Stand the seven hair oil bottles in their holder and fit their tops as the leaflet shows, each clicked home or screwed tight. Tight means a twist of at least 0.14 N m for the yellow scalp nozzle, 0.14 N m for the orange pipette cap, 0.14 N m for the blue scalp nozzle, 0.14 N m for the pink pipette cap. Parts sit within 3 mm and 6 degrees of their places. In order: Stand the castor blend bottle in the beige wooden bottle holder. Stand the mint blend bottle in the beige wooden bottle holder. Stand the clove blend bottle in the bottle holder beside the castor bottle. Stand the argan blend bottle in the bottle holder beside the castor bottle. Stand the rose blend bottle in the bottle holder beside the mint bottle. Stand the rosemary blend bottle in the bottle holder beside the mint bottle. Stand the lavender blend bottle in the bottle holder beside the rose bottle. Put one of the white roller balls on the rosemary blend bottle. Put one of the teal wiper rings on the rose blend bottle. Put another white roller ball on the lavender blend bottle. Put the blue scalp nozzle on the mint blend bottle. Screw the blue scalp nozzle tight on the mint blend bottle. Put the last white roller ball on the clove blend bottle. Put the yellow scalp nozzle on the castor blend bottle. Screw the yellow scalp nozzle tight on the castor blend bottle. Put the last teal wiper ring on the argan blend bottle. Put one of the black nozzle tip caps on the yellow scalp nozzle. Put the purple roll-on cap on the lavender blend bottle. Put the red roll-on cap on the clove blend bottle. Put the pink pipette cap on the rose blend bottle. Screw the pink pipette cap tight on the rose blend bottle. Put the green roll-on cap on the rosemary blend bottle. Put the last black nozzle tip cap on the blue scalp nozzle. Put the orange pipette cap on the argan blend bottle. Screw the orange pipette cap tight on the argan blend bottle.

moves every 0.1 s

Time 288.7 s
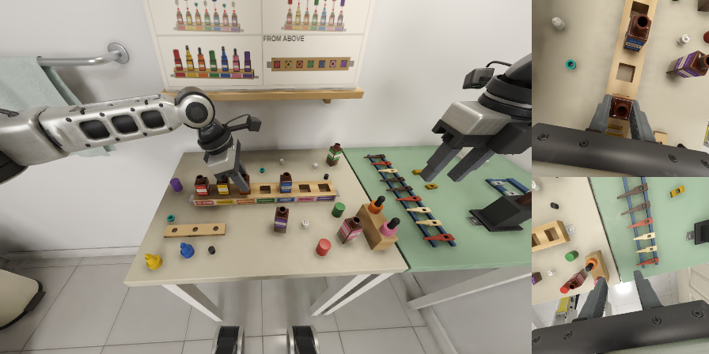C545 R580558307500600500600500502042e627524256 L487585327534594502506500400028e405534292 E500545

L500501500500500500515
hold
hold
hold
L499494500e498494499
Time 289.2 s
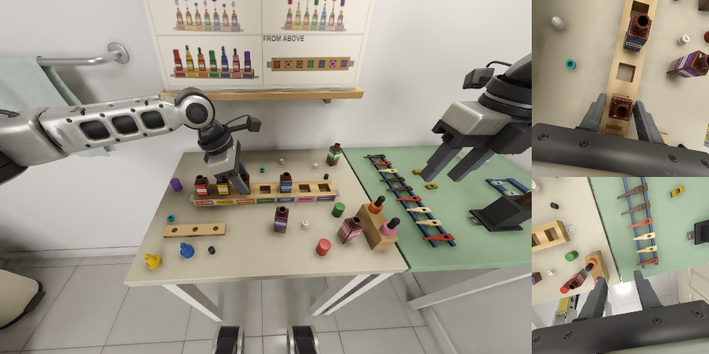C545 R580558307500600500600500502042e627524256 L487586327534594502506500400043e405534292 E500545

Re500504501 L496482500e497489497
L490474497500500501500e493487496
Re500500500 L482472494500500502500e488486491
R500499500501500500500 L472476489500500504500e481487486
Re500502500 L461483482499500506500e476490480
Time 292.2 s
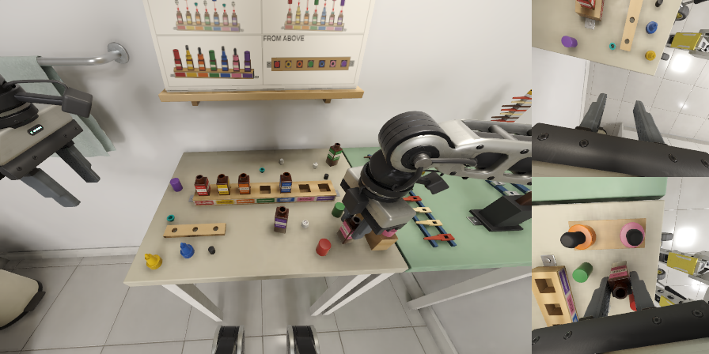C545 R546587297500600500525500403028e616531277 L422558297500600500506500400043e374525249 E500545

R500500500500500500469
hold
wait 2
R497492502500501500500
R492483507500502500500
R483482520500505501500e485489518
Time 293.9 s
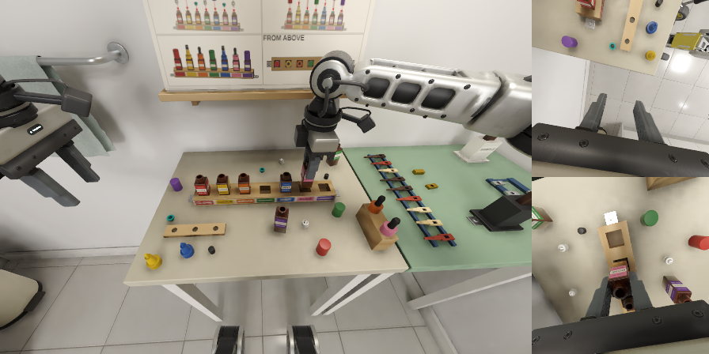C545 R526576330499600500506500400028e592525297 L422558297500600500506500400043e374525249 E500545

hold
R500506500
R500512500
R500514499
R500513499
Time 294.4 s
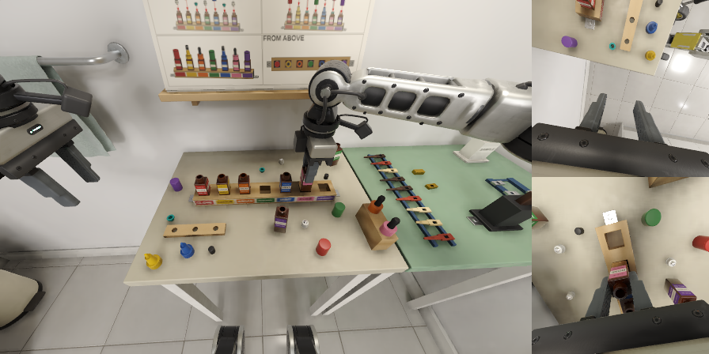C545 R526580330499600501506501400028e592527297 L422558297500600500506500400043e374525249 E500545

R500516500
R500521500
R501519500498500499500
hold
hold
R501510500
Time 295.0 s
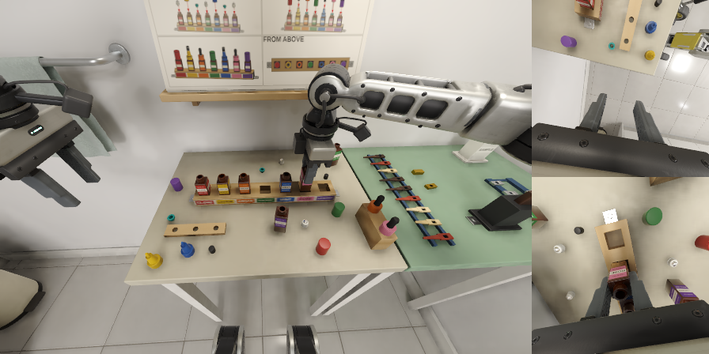C545 R526581330499600502506502400028e592527298 L422558297500600500506500400043e374525249 E500545

R501502500
R501493500
R501486500
R500487500
hold
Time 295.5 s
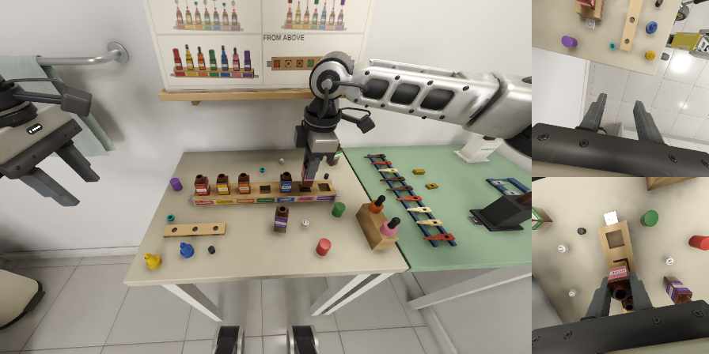C545 R527576330500600500506500400028e592525297 L422557297500600500506500400043e374525249 E500545

hold
hold
R500507500
R499513500
R500515500
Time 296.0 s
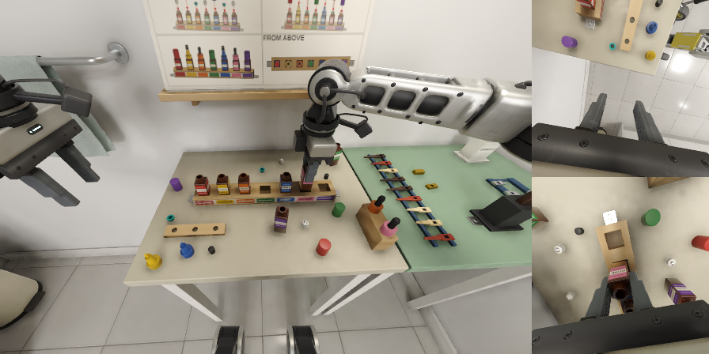C545 R526579329500600500506500400028e591527297 L422558297500600500506500400043e374525249 E500545

R500513500
R500511500
hold
hold
R500505500
R500499500
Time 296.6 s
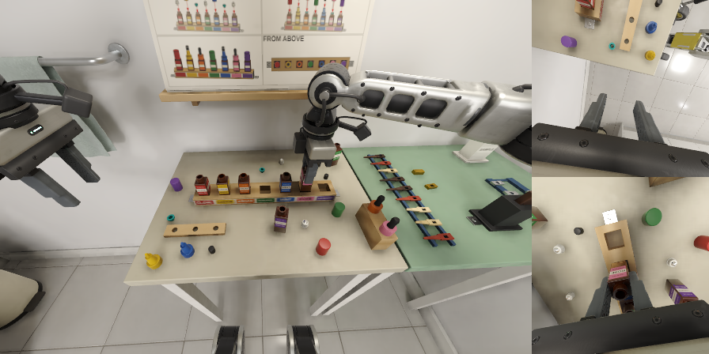C545 R526581330500600501506501400028e592527298 L422558297500600500506500400043e374525249 E500545

R500494500
R500489500
R500491500
hold
hold
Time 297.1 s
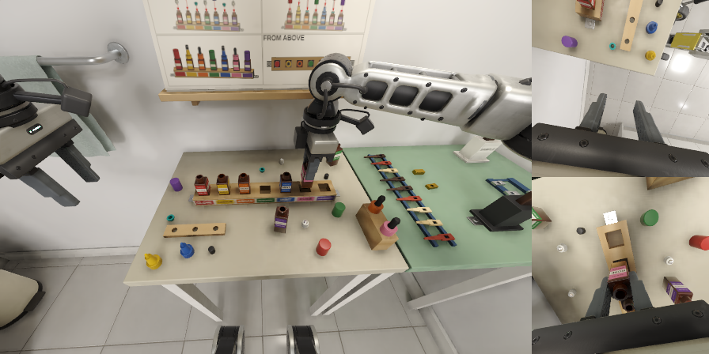C545 R526577329500600500506500400028e591526297 L422558297500600500506500400043e374525249 E500545

R499506500
R499511500 L500500500
R500513500
R500511500
R500510500
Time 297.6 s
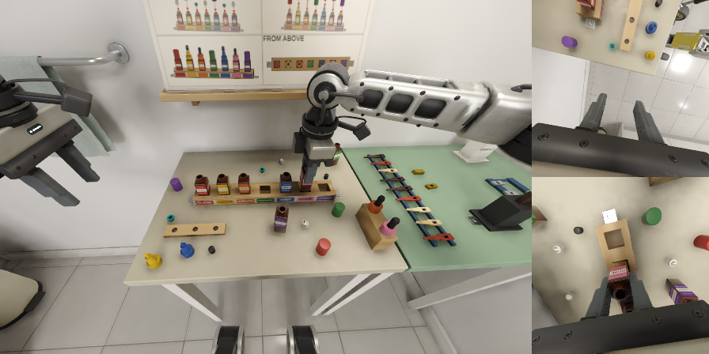C545 R526581330500600501506501400028e591528298 L422558297500600500506500400043e374525249 E500545

hold
hold
hold
R500504500
R500499500
R501493500
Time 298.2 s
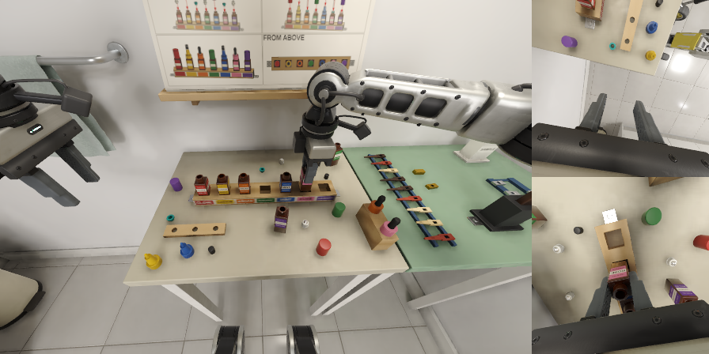C545 R526580329500600500506500400028e591527297 L422558297500600500506500400043e374525249 E500545

R501489500
R501491500
hold
hold
hold
R500506500
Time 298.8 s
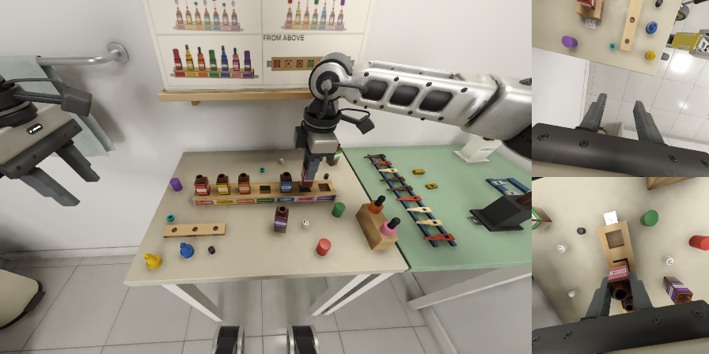C545 R526577329500600500506500400028e591526297 L422558297500600500506500400043e374525249 E500545

R501512500
R501514500
R500511500
R500510500
hold
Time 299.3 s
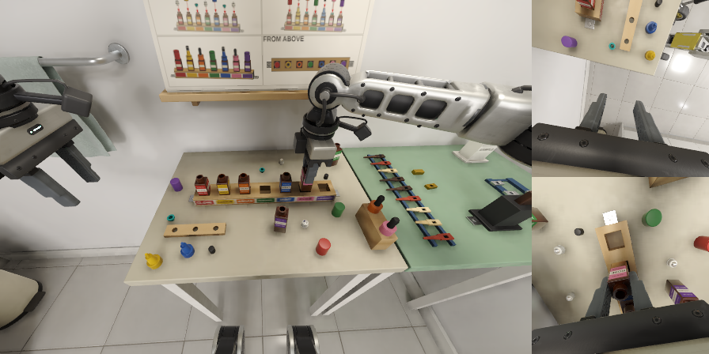C545 R527581330500600501506501400028e592528298 L422558297500600500506500400043e374525249 E500545

hold
hold
R500504500e500499500
R500499500e500496500
R500493500e497493501
R499489500e498494501 Le500499499
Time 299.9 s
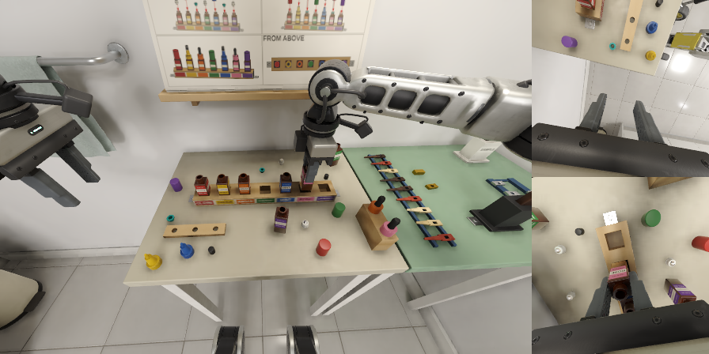C545 R527578330500600500506500400028e592526297 L422558297500600500506500400043e374524249 E500545

R499491500
hold
hold
hold
R499505498
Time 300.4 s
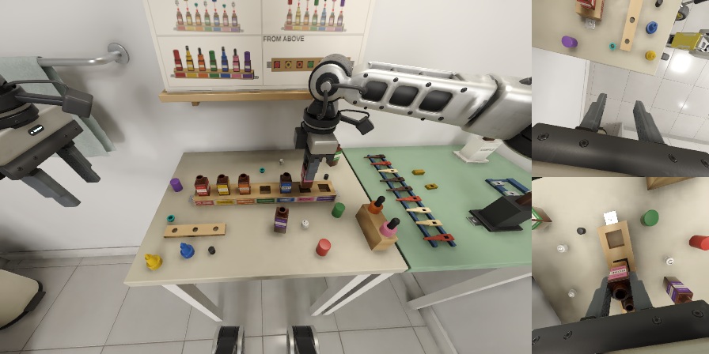C545 R526578329500600500506500400028e591526297 L422558297500600500506500400043e374524248 E500545

R499511498
R500514499
R500513500
R500513500
R500512500
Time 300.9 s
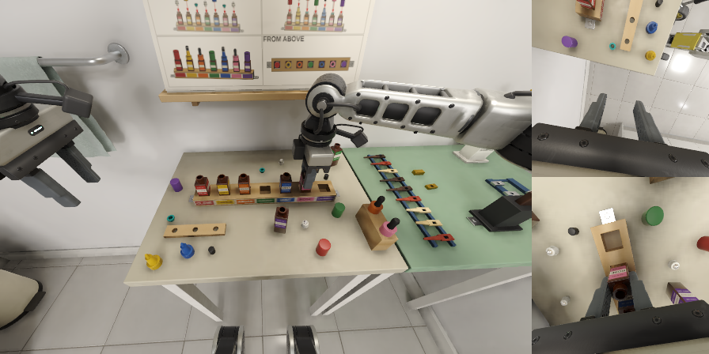C545 R526585329500600500506500400028e592529297 L422558297500600500506500400043e374524248 E500545

R500507500
hold
hold
R500500500499500500514
hold
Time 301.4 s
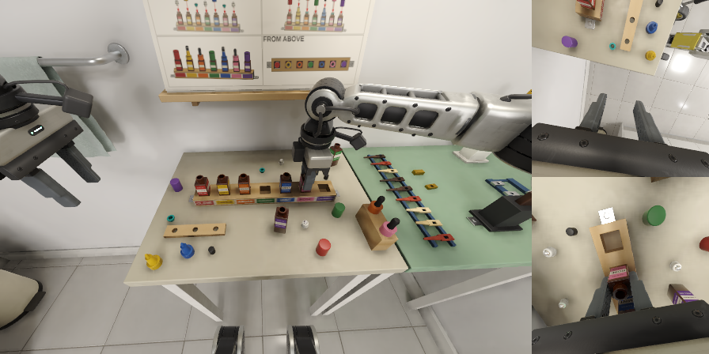C545 R526586329500600500506500400028e591530297 L422558297500600500506500400043e374524248 E500545

R500500500500500500500
hold
hold
hold
hold
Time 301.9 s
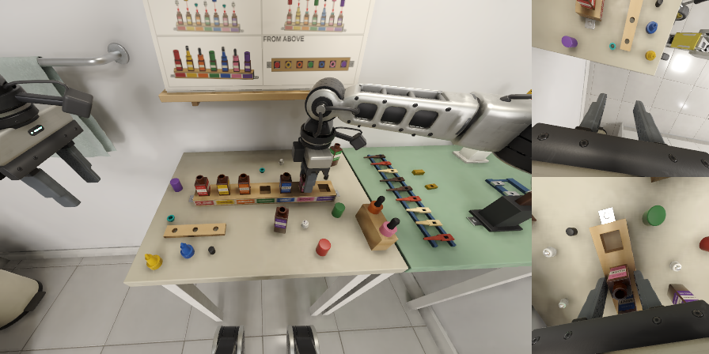C545 R526586329500600500506500400042e591530297 L422558297500600500506500400043e374524248 E500545

hold
R500495500
R500486500
R500477499
R502473497
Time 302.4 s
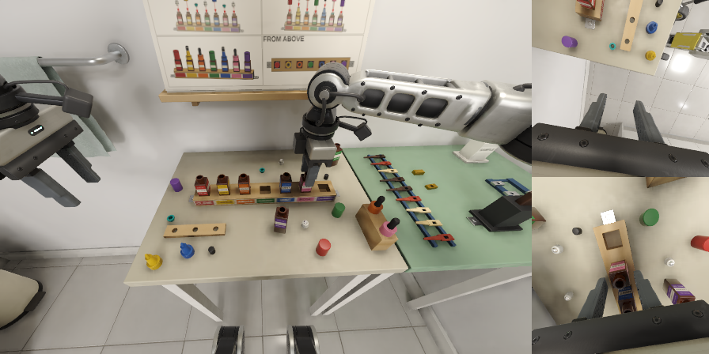C545 R526579328500600500506500400042e592527297 L422558297500600500506500400043e374524248 E500545

R505474493500501502500
R508476487500503504500
R513477482500506505500
R518475478500509507500
R524479485501518509500
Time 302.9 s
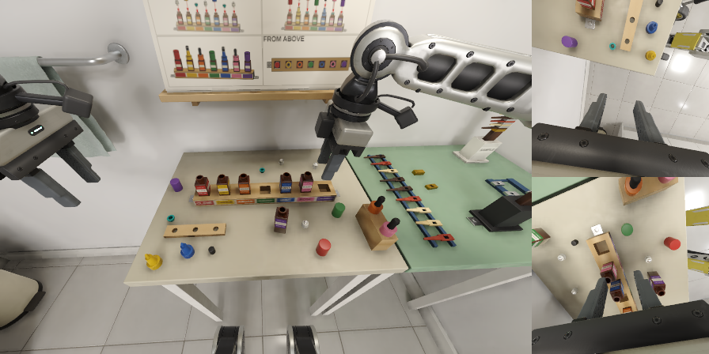C545 R533565320490599502494501400042e602523290 L422558297500600500506500400043e374524248 E500545

R531488501502531512500
R534498516503540513500e534506465
R533505526505543512500e527505468
R532509531507543511500
R532511534509542509500
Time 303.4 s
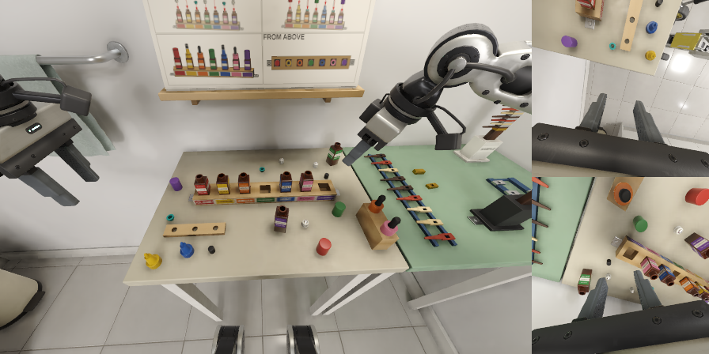C545 R551565332477594525426500433042e618525273 L422557297500600500506500400043e374524249 E500545

R528515536510536507500
R519522538509525505500
R510528538507514503500
R502532537505506502500
R499529532504501501500
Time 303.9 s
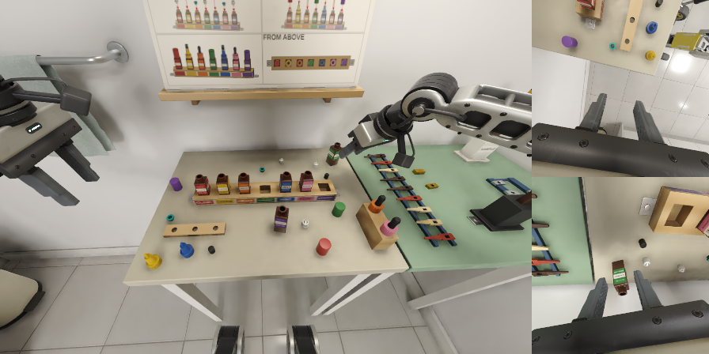C545 R558579352481588544407499462042e618531274 L422557297500600500506500400043e374524249 E500545

R498522524503499500500
R498513515502499500500
R498506506
hold
hold
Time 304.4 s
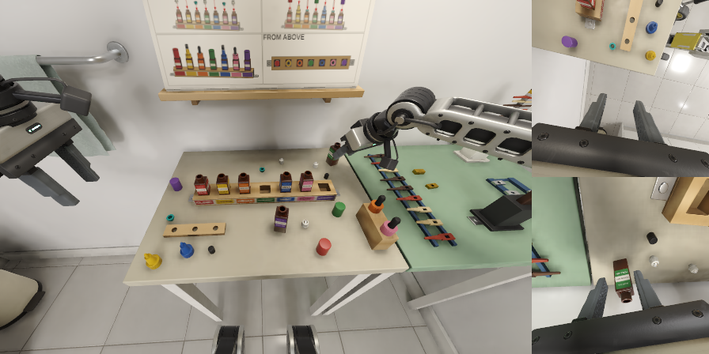C545 R558584357481587546408500461042e615534277 L422557297500600500506500400043e374524249 E500545

R496502507500499500500
R493504513500498500500
R492504515
R493503514
R496501509
